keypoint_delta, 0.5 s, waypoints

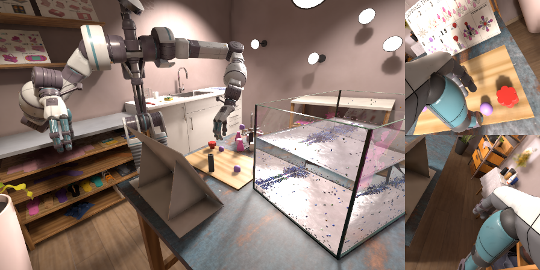R -526 219 644, 0 100 0, 47 0 -88, 119, tips 21 -14 152, 30 130 154, 6 130 155. L 83 365 984, 0 100 0, 54 0 84, 44, tips 21 -26 153, 30 -90 155, 6 -90 154. Camera 470, -2 34 94, 100 7 0

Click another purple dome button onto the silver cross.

R501499500500501499500500499t500500500i500500500 L493539495503501503499500495t500501500i500500500m500500500
